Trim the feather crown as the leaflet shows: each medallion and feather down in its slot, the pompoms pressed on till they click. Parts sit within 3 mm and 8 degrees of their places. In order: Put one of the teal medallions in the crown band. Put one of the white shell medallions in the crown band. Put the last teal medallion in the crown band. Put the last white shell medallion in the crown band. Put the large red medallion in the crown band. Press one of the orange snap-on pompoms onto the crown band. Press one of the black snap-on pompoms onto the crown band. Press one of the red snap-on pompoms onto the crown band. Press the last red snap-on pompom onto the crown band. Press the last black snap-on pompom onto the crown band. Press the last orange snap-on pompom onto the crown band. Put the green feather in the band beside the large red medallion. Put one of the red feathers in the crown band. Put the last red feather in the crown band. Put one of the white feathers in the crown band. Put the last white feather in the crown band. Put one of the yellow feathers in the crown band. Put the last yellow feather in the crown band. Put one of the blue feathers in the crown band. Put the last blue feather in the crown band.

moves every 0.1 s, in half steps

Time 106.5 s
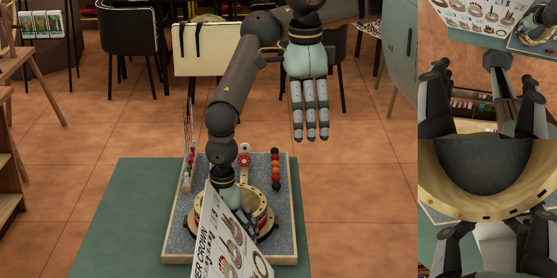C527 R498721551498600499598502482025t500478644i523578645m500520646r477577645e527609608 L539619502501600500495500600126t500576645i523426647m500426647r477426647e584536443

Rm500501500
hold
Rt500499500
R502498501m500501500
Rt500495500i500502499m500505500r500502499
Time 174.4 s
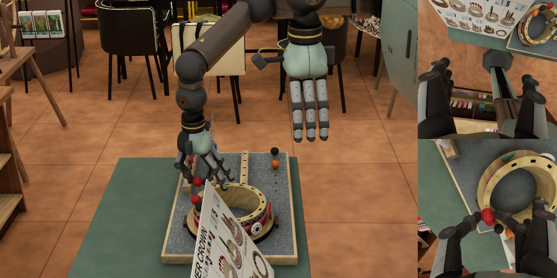C527 R482701584500600500596500472018t500481644i523585642m500517646r477578645e527599635 L539619502501600500495500600126t500576645i523426647m500426647r477426647e584537443

R497514496499502502500
hold
hold
hold
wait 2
R503500504
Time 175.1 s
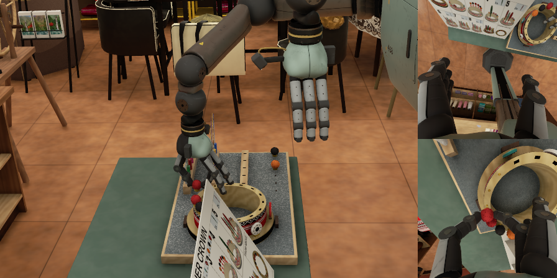C527 R482703584500600500596500471018t500481644i523585642m500517646r477578645e526600634 L539619502501600500495500600126t500576645i523426647m500426647r477426647e584537443

hold
hold
hold
R502506501
R503512499502500501500
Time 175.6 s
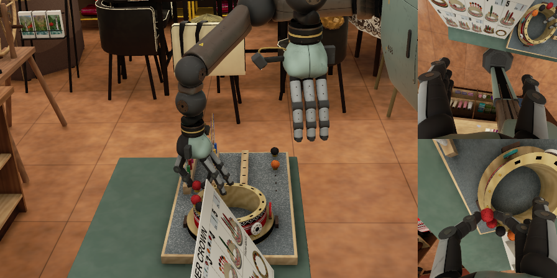C527 R482704584500600500596500471018t500481644i523585642m500517646r477578645e526600634 L539619502501600500495500600126t500576645i523426647m500426647r477426647e584537443

R503514499
R502512501
R501510503
R502506501
R502506501
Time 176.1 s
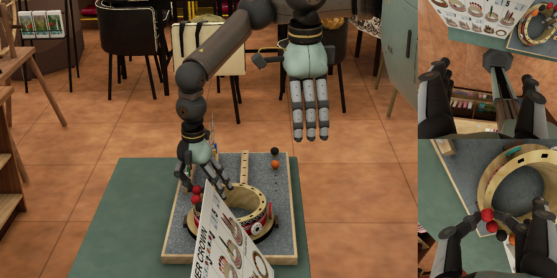C527 R481707584499600501596501471018t500481644i523585642m500517646r477578645e526602632 L539619502501600500495500600126t500576645i523426647m500426647r477426647e584537443

R502506501
R504506502
R504504502
R501502503
hold
